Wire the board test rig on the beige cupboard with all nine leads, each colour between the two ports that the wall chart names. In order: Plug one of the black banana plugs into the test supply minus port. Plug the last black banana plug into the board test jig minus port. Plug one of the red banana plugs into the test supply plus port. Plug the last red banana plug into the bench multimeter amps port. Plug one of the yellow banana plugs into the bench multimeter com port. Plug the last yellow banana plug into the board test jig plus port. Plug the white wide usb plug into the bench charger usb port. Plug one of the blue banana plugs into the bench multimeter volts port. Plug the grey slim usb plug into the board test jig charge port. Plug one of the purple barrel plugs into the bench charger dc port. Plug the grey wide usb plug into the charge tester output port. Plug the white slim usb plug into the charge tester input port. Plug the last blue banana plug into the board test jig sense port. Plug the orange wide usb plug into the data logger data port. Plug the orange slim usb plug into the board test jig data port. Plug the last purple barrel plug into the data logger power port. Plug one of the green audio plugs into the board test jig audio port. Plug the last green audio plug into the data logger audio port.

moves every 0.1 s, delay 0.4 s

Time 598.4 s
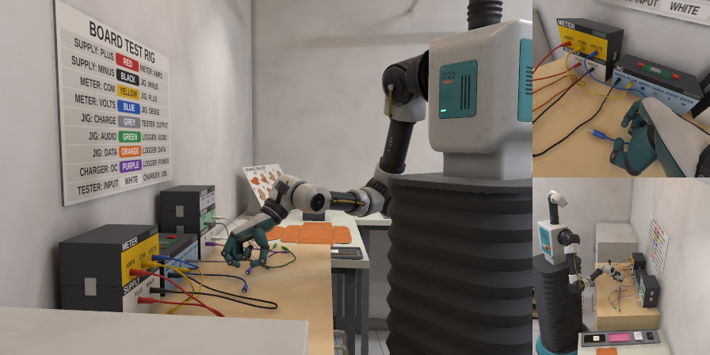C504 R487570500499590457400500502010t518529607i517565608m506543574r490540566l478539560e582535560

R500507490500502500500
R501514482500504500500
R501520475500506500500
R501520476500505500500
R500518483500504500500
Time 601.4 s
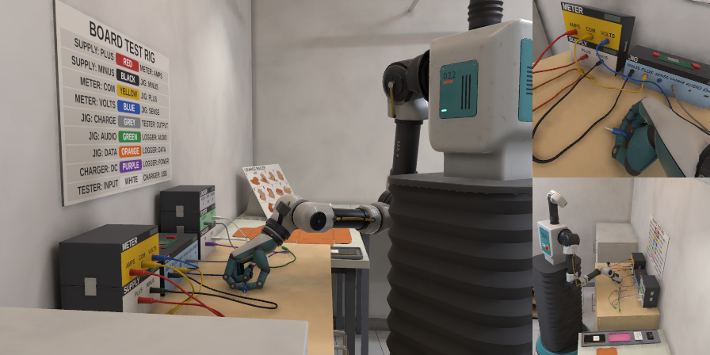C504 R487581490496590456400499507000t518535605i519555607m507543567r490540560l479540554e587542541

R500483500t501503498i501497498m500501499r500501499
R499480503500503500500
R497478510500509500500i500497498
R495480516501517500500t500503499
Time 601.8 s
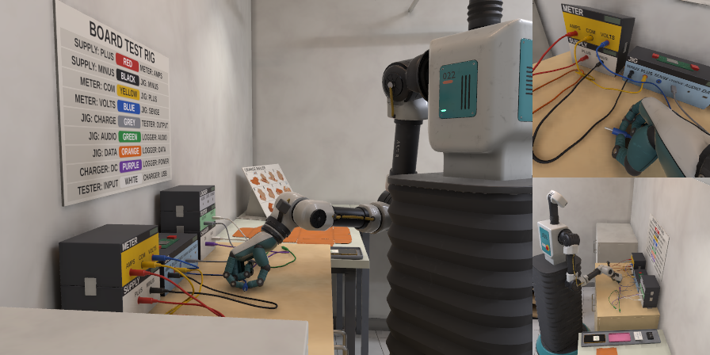C504 R487579490497590456400500507000t518535606i519555608m507544564r490541557l478541552e587542541

R492482518503524499500
R488487516505528498500t500504499
R484492512508530497500t500505498i501495498
R481499509508530496500t500506497i501495497r499501500
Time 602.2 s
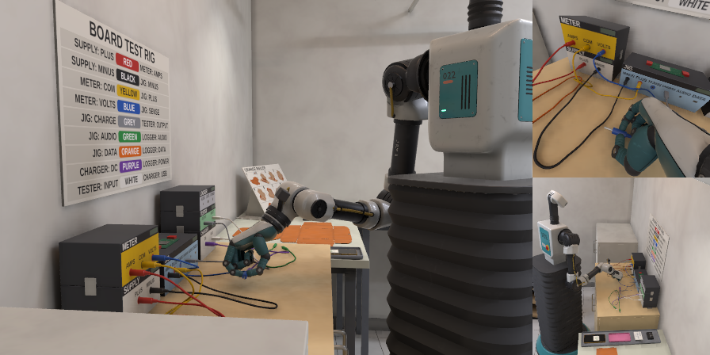C504 R487572492495590456401500512000t518535606i519556608m507545563r490542556l478541551e586542543

R481502506507530496500t500507497i501494497
R482504504504530497500t501508496i502493496
R485504503502530498500i502492496
R486503503501531499500t501508496i501492495
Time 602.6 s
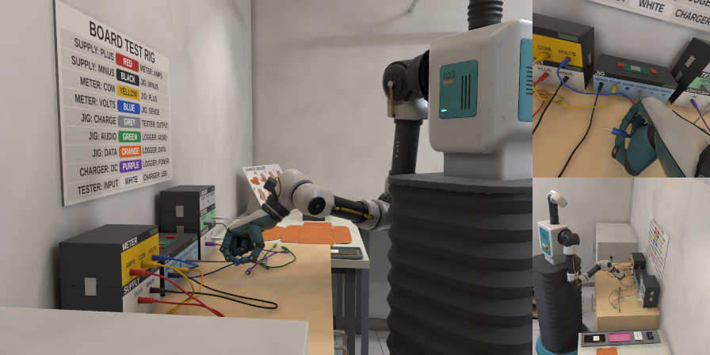C504 R482567499484592465410500543000t518535606i519556608m507545563r490542556l478541551e585543535

R488502503500530500500t501509496i501491495
R488502502499530501500t500507497i500493497r500500499
R489502502499530502500t500505498i501494498m500501499
R489502502498530502500t500504498i500496498m500501500
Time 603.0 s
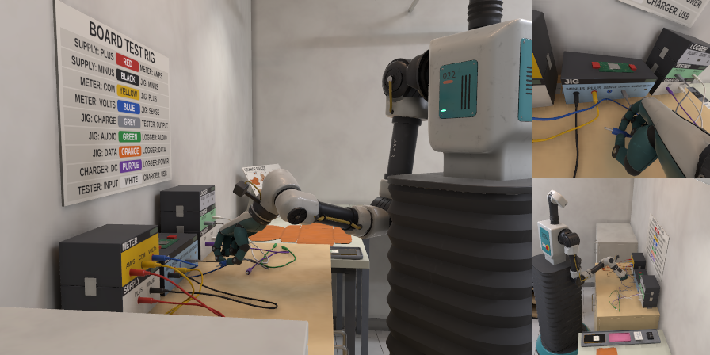C504 R475569502476595478433501574000t518535606i520556608m507545563r490543556l478541551e577544521

R489502502497530504500
R490502503496528505500m500500501r500500501
R490502503496525506500
R492501502497520506500
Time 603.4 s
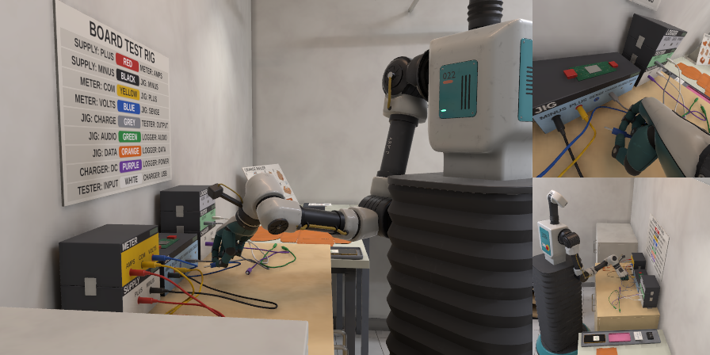C504 R470570504469594488467501594000t518535606i519555608m507545563r490543556l478541551e568542512

R494500501498515505500
R497499501498509504500
R500499500499504502500
R501498500
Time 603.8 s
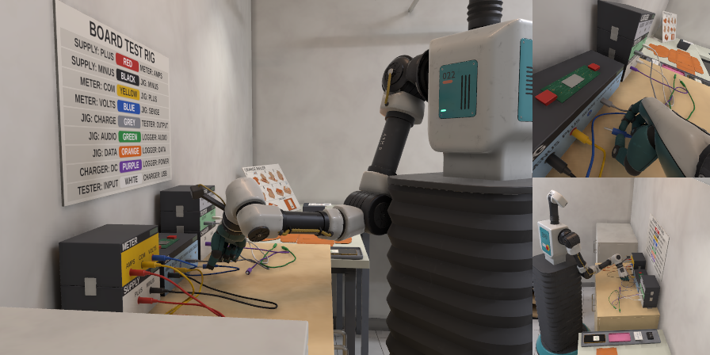C504 R465572505461592496503505600000t518535606i519555608m507545563r490543556l478541551e559538507

hold
hold
hold
hold
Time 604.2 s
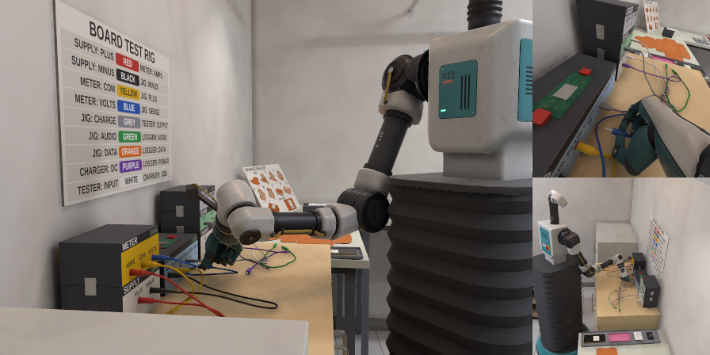C504 R463572506455590500517508598000t518535606i519555608m507545563r490543557l478541551e555537506

R502498500
R502498501
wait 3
R494498500500501499500
R486498501499503498500
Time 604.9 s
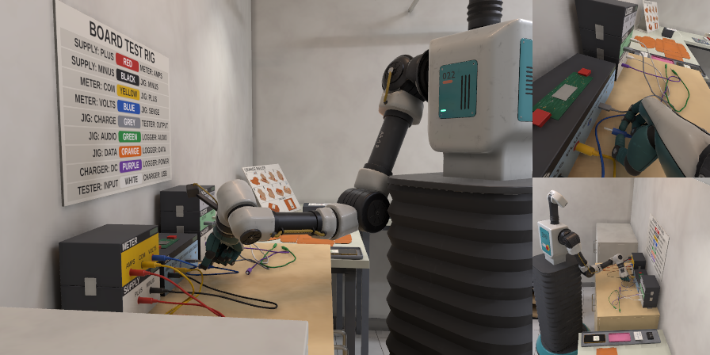C504 R464572506455590500517508598000t518535606i519555608m507545563r490543557l478541551e556537506

R482497502499503498500
R483498502499503498500
R488498501
R492498501
R497498500
